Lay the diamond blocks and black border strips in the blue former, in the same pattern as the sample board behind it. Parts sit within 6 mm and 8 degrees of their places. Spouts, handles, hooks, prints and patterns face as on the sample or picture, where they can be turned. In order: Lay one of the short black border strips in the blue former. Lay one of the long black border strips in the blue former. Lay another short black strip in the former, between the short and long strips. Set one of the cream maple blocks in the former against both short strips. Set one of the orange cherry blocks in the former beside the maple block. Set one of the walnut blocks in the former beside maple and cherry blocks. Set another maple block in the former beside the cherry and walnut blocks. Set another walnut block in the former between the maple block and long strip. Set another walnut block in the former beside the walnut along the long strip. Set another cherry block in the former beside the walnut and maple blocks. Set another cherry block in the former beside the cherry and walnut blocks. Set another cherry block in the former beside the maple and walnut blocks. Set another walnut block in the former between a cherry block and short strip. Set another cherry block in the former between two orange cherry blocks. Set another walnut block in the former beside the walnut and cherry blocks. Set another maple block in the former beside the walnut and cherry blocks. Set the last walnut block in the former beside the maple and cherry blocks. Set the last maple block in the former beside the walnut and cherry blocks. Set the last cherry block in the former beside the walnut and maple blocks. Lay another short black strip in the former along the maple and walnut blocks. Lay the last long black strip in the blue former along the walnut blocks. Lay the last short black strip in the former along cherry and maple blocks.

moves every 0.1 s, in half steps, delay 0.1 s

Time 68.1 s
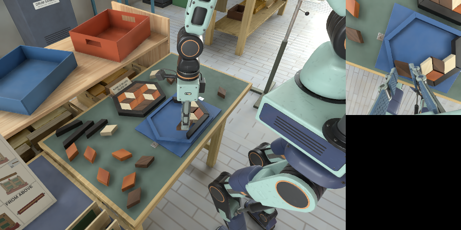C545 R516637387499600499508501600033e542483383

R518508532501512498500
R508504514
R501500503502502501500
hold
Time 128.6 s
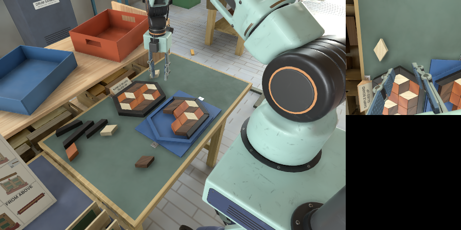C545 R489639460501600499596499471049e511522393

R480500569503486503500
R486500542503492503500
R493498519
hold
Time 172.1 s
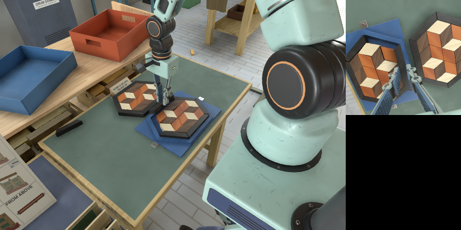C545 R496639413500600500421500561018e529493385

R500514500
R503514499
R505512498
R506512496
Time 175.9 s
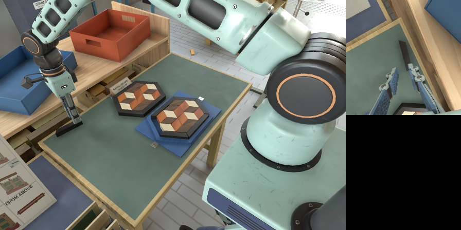C545 R413639391501600500435501576029e482523365

R466500494
R484500498
hold
hold
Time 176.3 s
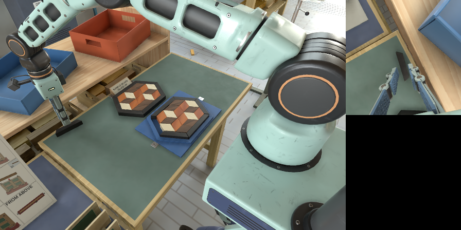C545 R408639390500600500436500577029e480527363

hold
hold
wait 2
R499498502
hold
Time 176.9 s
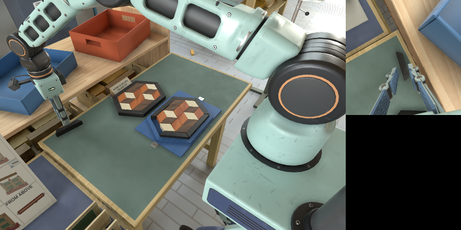C545 R408639390500600500436500577029e480526363

hold
hold
R503510499
R504522500500498500500
R504530500
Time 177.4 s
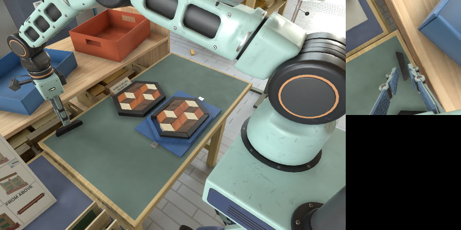C545 R408641390500600500435500576029e480527364

R502532501
R502526501
R500516500
hold
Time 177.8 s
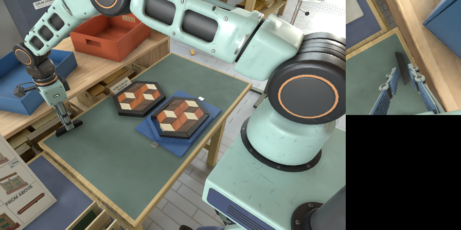C545 R409646390500600500435500576029e479531364

hold
R500500500500500500486
R500500500
hold
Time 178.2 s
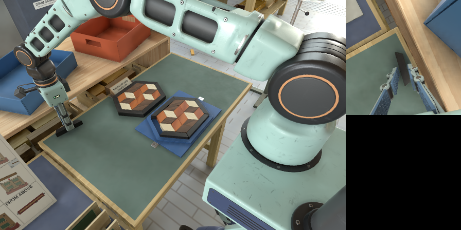C545 R409647390500600500435500576018e479531364

hold
hold
R500500500500500500495
hold
hold
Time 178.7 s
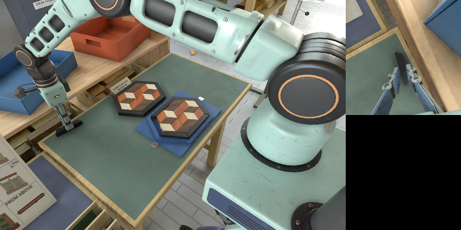C545 R409647390500600500435500576018e479531364

R500490500
R500478500
R508462501500506500500
R522454500500514500500
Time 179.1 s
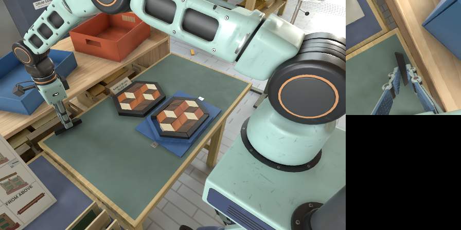C545 R409642390500600500436500577018e480527364

R548458499500530500500
R574472498498548499500
R599486499498566499500
R622494499499580497500
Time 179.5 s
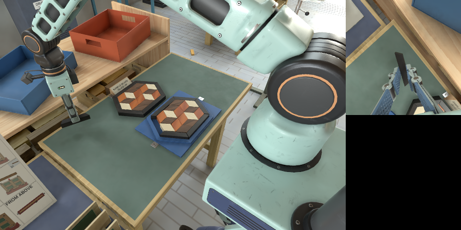C545 R424636390499600501466499594018e487510363

R634500497499586497500
R638502497497590497500
R636500498497590497500
R636500498499588497500
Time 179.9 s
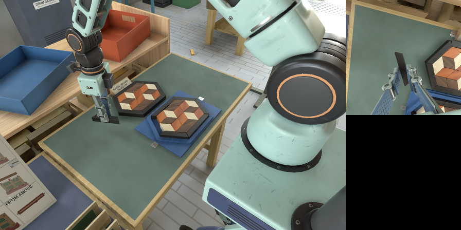C545 R453636390499600500531500595018e497495361

R637502499499588497500
R631504498499586497500
R614510498497574497500
R595512498499562497500
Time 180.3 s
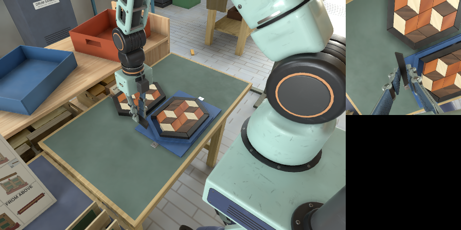C545 R481637389499600500581501559018e505487361

R566510500499544497500
R539506500501526498500
R517502500501512498500
hold
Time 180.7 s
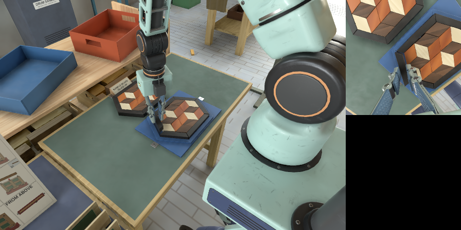C545 R491638389500600500593500538018e508486363

R500500500
hold
hold
R496502500
R494504500
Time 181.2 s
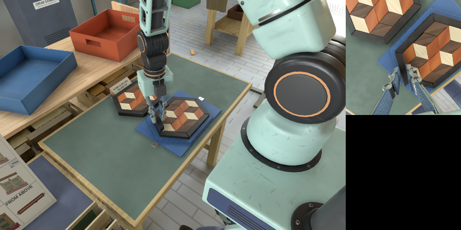C545 R491638389500600500592500538018e507486363

R494504500
R497506501
R500510500
R500514500
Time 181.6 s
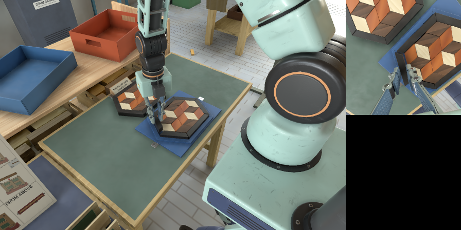C545 R490640390500600500592500538018e506488364

R503514499
R506512500
R504510501
R500510500
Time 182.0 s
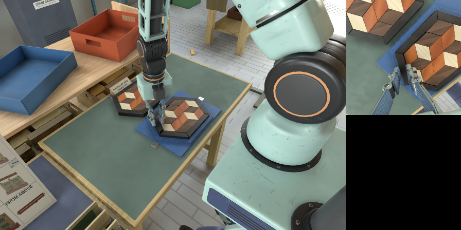C545 R491642390500600500592500538018e506490366

hold
R498502499
R498500499
R498500499500500500510
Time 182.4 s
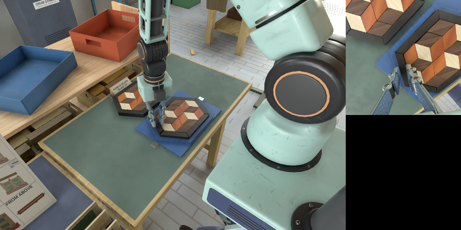C545 R490643390500600500592500538018e505490366

R498500499500500500506
hold
hold
hold
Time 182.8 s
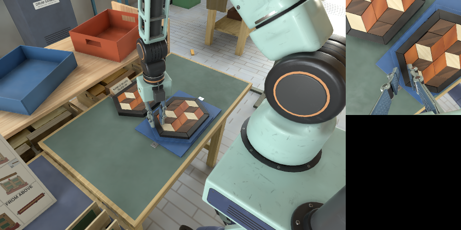C545 R490643389500600500592500538024e505490366

hold
R500486500
R502468501500500500540
R502436501500500500540
R502410501500500500540
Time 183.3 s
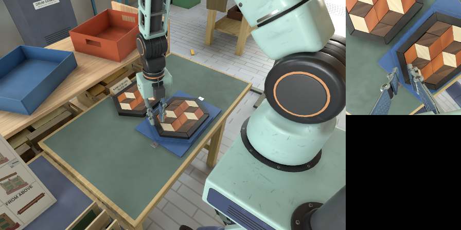C545 R490636389500600500592500538033e508485361

R500396500500500500540
R500402500498500499540
R499426502498500499531
R499456502
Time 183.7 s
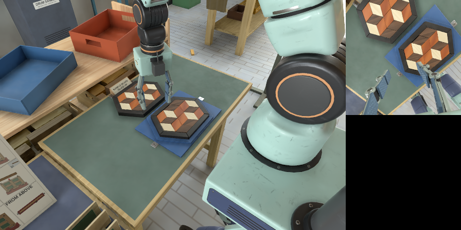C545 R490616389499600500592501538088e518473350

R500482500
hold
hold
R500500500
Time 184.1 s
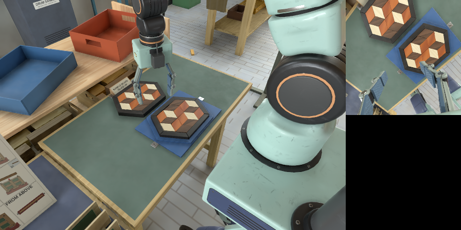C545 R490614389500600500592501538090e519472348

hold
hold
hold
hold
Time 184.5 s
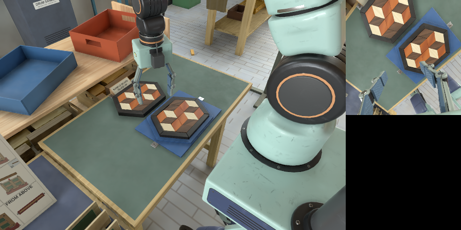C545 R490614389500600500592500538090e519472348

hold
hold
hold
hold
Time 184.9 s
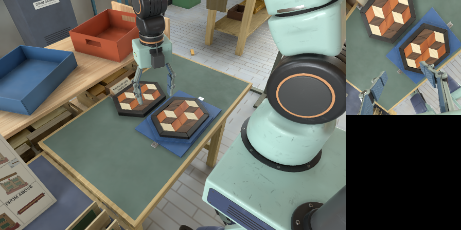C545 R490614389500600500592500538090e519472348

done
